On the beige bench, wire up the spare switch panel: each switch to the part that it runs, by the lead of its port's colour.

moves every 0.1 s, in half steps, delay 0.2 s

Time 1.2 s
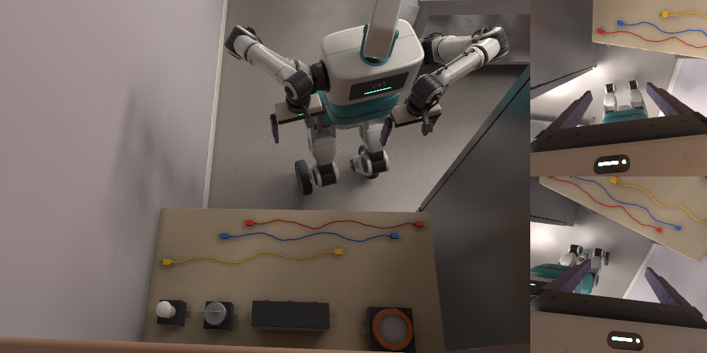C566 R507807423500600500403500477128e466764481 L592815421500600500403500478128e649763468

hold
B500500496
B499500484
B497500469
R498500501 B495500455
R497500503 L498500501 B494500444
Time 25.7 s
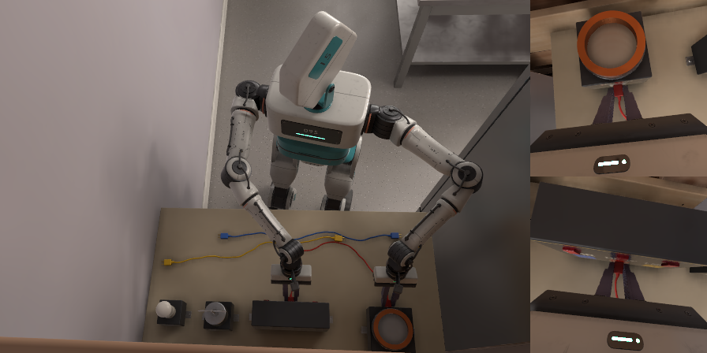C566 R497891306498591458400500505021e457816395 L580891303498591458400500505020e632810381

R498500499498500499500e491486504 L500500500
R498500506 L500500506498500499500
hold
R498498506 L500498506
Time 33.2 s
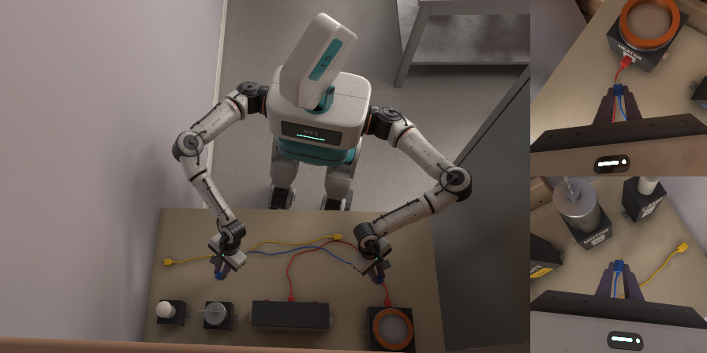C566 R436884328473591468424500565021e420802413 L571884321525591466420500440020e619803374

R502500492500468500500 L396500493499536502500e443494480
R502500494500472500500 L396500500500536500500e441496481
R502500494500476500500 L396500502500534500500e440500483
R501502496500480500500 L400500501499532502500e444504486
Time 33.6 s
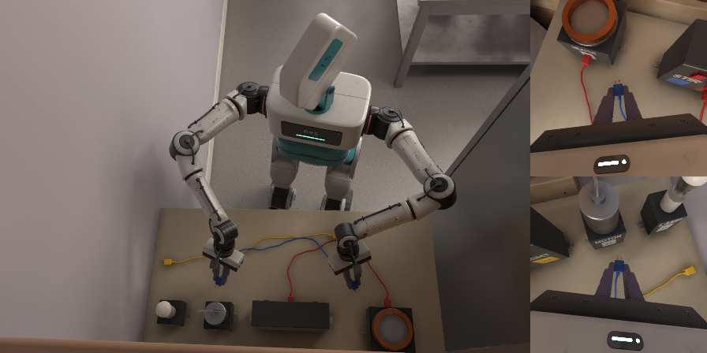C566 R436884324482591462410500544021e417804415 L549884318515591460406500465020e607802369

R501504496500480500500 L409500499499530502500e449504490
R502506494500478500500 L432502499499522502500
R500510492500478500500 L455506496499516502500
R502516486500476500500 L470514489500514500500
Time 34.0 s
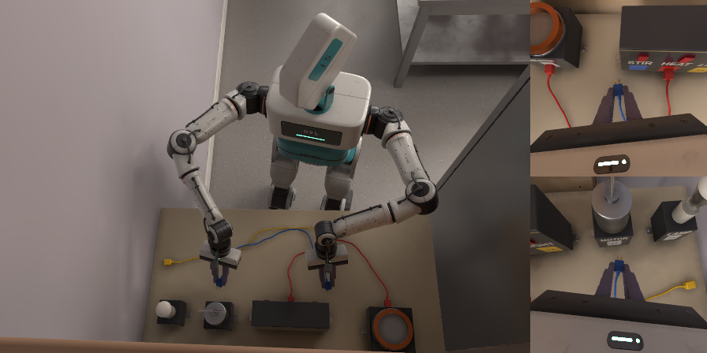C566 R436884323488591460404500528021e414806417 L527884318505591458401500489020e593803366

R503520482500478500500 L475522485500514500500
R501524482498482499500 L483528481500512500500
R501522484498488499500 L491528479500510500500
R499514489 L497518487500506500500
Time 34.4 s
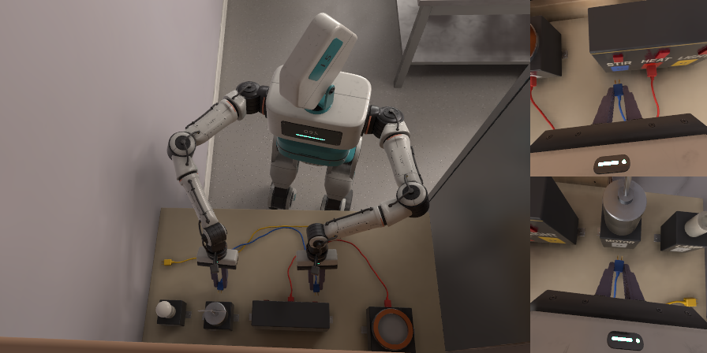C566 R437888320495591458401500511021e413810417 L519887316500591458400500500020e588806364

R499506496
hold
hold
hold
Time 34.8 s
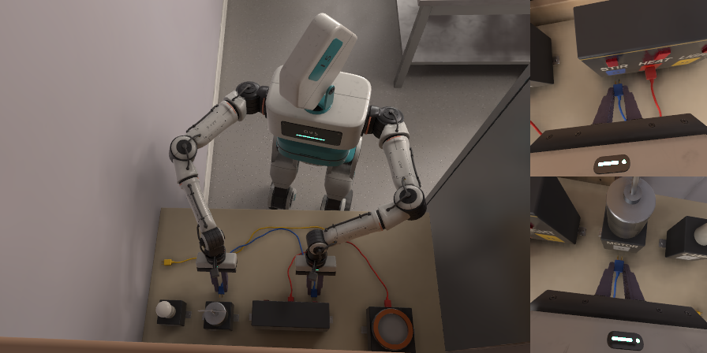C566 R437891318498591458400500505021e414812415 L518891313498591458400500505020e588809364

R499498487 L501500488
R498498477 L500500477
R500500477 L498500477499500502500
R499502481 L497500481498500501500
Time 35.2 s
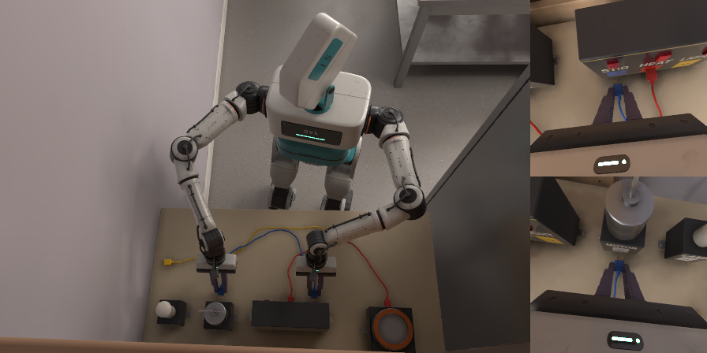C566 R436891316498590458400500506021e415813415 L518891312498591458400500505020e587809364

R499500483498500501500 L499498481
R501500484 L499500483498500499500
R500500479 L500500479496500501500
R499500475496498499500 L501500475
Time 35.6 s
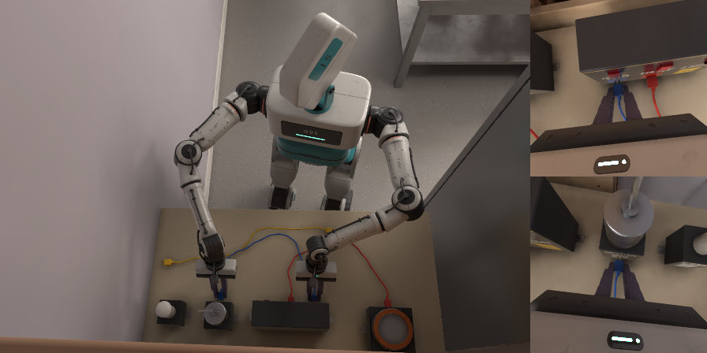C566 R436891312497590457400500506021e418814412 L517891308498591458400500505020e586810363

R499500475 L500500471e494498500
R498500470494500500500 L499500466494500500500
R499500473 L501500467
hold
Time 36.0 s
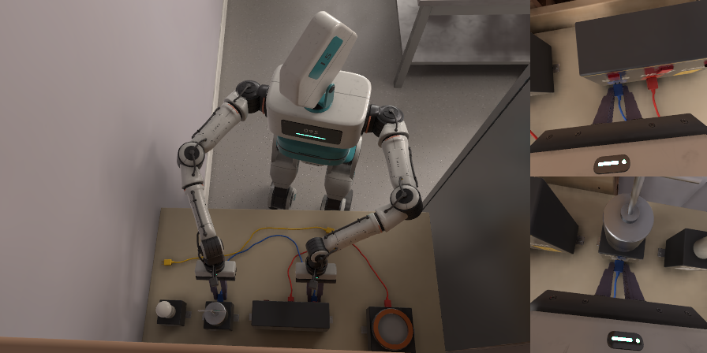C566 R436891310498591458400500505021e420816410 L517891307498591458400500505020e585810363

R498500477
hold
L501500467
L500500465
L500500463
L500500463
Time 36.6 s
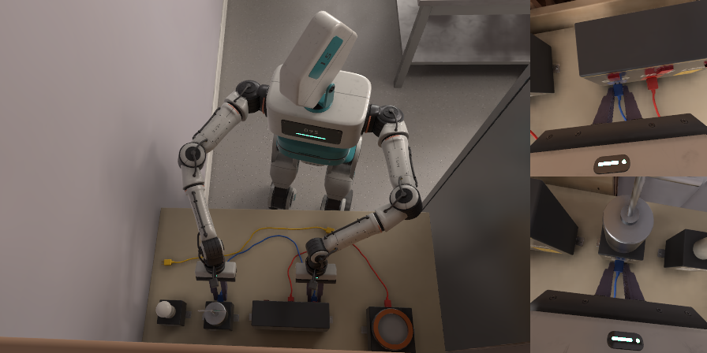C566 R436891310498591458400500505021e421816409 L517891307498591459400500505020e585810363

L502500465491500502500
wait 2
R499500481e500492500 L502500471
R500500485 L502500480494500500500
R500500492496500501500 L502500486496500501500
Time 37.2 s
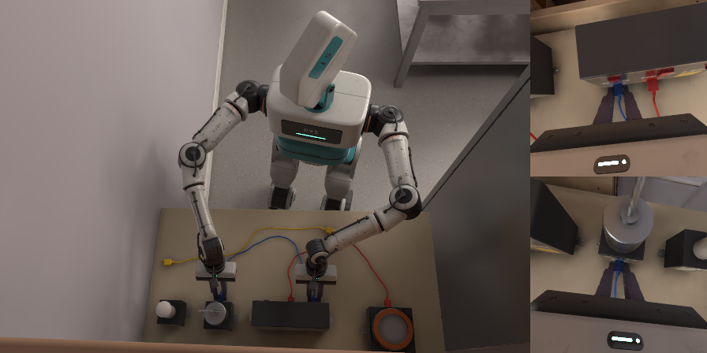C566 R436891310498591458400500505021e421816409 L517891306498591458400500505020e585811363

R499500496498500499500 L502500492498500501500
R499500502 L502500499
R500500506 L503500505500500500500
R500500506500500500500 L502500507
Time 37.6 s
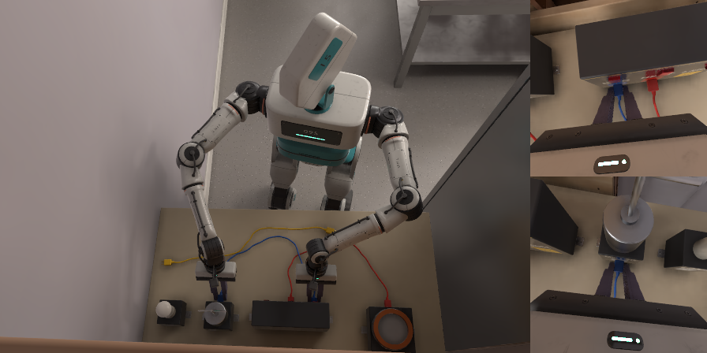C566 R436891310498591458400500505021e420815410 L517891306497591458400500505020e586810363

hold
hold
R501500504502500501513 L503500505502498499513
hold
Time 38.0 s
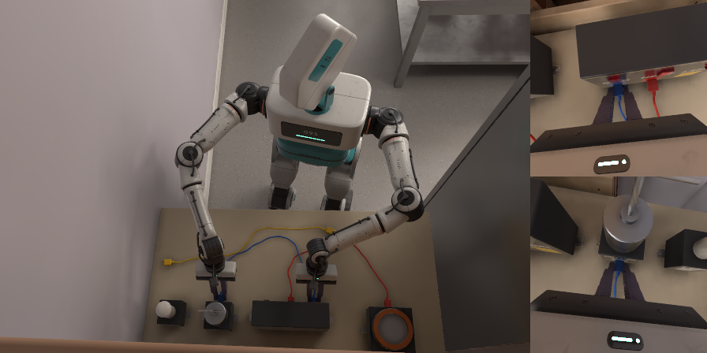C566 R436891310498590457400500505021e419814411 L517891306497590457400499506020e586810363

R501500502 L503500503
R500498500 L501500502500500500500
L499500498
R499498498 L501498498
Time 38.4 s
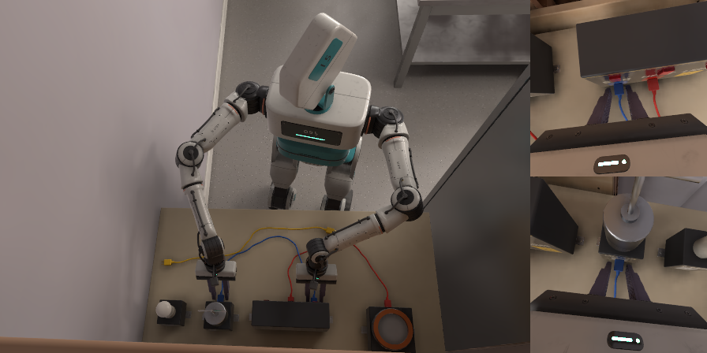C566 R436891311498590457400500505034e419814411 L518891306498591458400500505033e586810363

R498484506500504500500 L502482509500496500500
R496468515500510500500 L503468519500492500500
R487464525500516500500 L505464533500488500500e503472505
R477472531500522500503 L509472542500484500503e502468507
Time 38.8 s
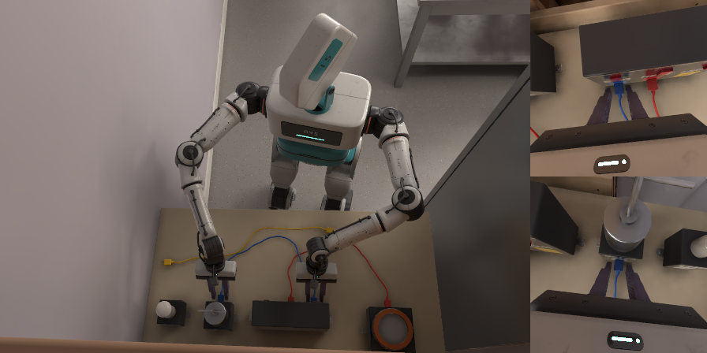C566 R436889311497591458400500508034e419814411 L518888307498591458400500503033e586809363

R465482529498528499500 L512484551500478500500
R456492529498530499505 L515492558500474500505
R452496530500532500500e486480519 L516496561501472498500
R450498531500534500500 L517498563501472498500
